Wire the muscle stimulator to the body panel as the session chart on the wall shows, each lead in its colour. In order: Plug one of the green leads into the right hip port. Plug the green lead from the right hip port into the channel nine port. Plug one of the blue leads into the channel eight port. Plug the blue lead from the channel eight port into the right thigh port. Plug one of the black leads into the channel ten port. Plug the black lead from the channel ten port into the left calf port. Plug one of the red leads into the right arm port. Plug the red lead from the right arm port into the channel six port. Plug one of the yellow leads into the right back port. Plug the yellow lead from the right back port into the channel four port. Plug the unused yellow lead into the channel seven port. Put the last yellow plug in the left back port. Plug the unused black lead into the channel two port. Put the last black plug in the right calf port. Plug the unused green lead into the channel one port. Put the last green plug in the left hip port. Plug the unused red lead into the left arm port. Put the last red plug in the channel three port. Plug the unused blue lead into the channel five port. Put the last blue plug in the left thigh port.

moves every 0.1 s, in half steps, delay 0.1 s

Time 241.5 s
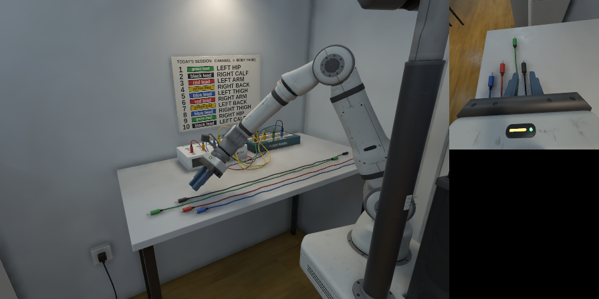C519 R463598427432565465454500589023e569503414

hold
hold
R482512493
R467524485
R459534481498498501500
R465534483
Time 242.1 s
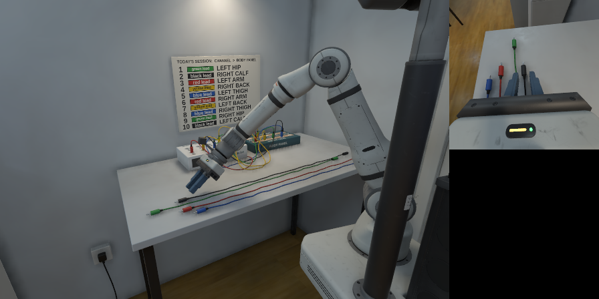C519 R458602424432564465454500589023e563505415

R473530487
R483522490
R494510495
hold
R499502498
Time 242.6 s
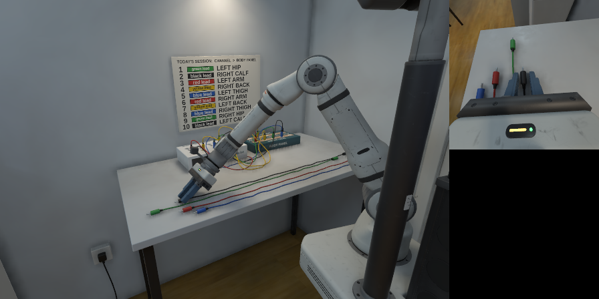C519 R454606423432564464453500588022e559508416

R500502500502500499478
hold
hold
R498502501500500500500
hold
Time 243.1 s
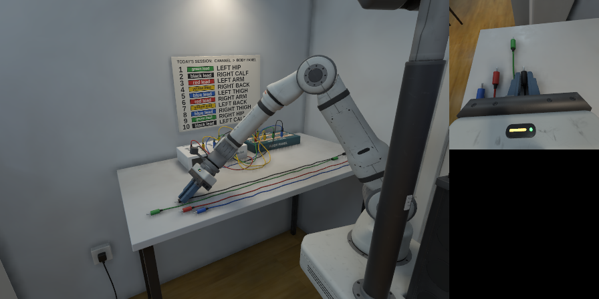C519 R454606422432564464453500588013e559508415

hold
R498480514
R497456530504498499500
R498430548512490496500
R501420559521484495500
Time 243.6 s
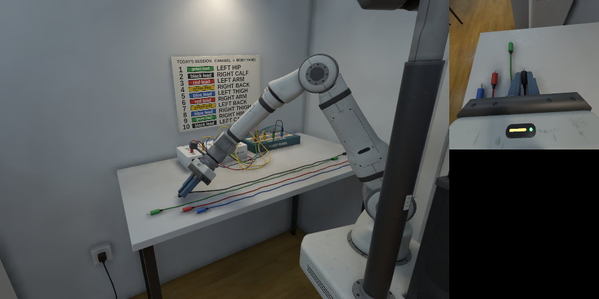C519 R454599427434566465451498587013e561507416

R502424560529480492500
R507434557530478490500
R508442556532478489500
R510444557532478489500
R511446556532478489500
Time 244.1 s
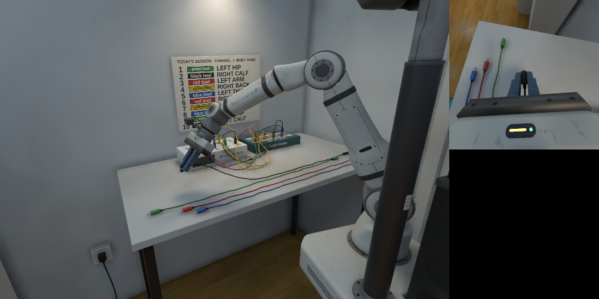C519 R455582442446579472435481574013e565505417

R512450558532476489500
R514452559532476489500
R514454559532476489500
R512458561533478491500
R512462563533478491500
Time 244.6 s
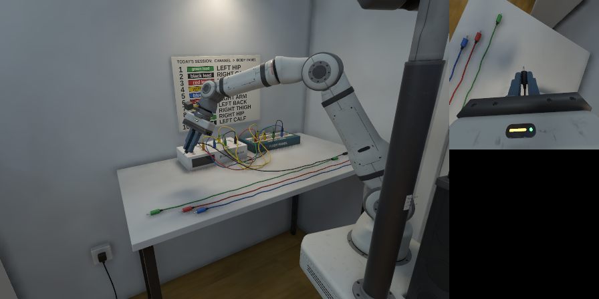C519 R459569459458590488419469549013e564506419

R510466565530478490500
R507470567532476489500
R505474568532476489500
R503478569533478491500
R503482569533478491500
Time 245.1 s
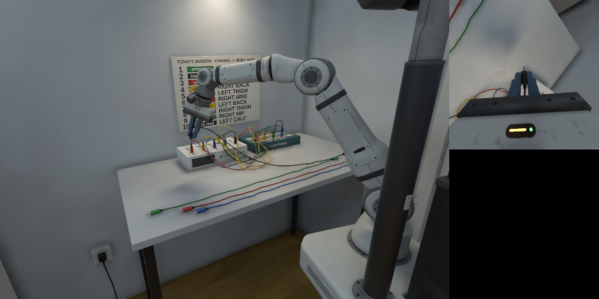C519 R460563474466594504409467526013e559510424

R501486569533478491500
R498490568532476489500
R496494570532478489500
R497496571533478491500
R498496568533478491500
